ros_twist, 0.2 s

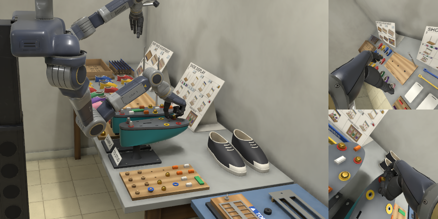R 552 12 154, 4 2 -100, 99 16 5, 4, tips 17 33 106, 19 60 108, 7 44 64, -9 41 57, -22 41 51. L 539 559 429, -1 0 -100, -34 -94 0, 96, tips 15 12 123, 21 -106 124, 4 -106 125, -13 -107 122, -28 -104 102. Base. Camera -43 -1451 753, 33 88 -33, 94 -33 6

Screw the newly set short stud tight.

right_twist: {linear: {x: -0.007, y: -0.007, z: -0.003}, angular: {x: 0.00, y: -0.01, z: -2.14}}
right_gripper: {position: 0.000}
right_thumb: {thumb_x: 0.000, thumb_y: 0.000, thumb_z: 0.000}
right_index: {index_x: 0.000, index_y: 0.000, index_z: 0.000}
right_middle: {middle_x: 0.000, middle_y: 0.000, middle_z: 0.000}
right_ring: {ring_x: -0.005, ring_y: 0.006, ring_z: -0.005}
right_little: {little_x: 0.000, little_y: 0.000, little_z: 0.000}
left_twist: {linear: {x: 0.000, y: 0.000, z: 0.000}, angular: {x: 0.00, y: 0.00, z: 0.00}}
left_gripper: {position: 0.096}
left_thumb: {thumb_x: 0.000, thumb_y: 0.000, thumb_z: 0.000}
left_index: {index_x: 0.000, index_y: 0.000, index_z: 0.000}
left_middle: {middle_x: 0.000, middle_y: 0.000, middle_z: 0.000}
left_ring: {ring_x: 0.000, ring_y: 0.000, ring_z: 0.000}
left_little: {little_x: 0.000, little_y: 0.000, little_z: 0.000}
cmd_vel: {linear: {x: 0.000, y: 0.000}, angular: {z: 0.00}}
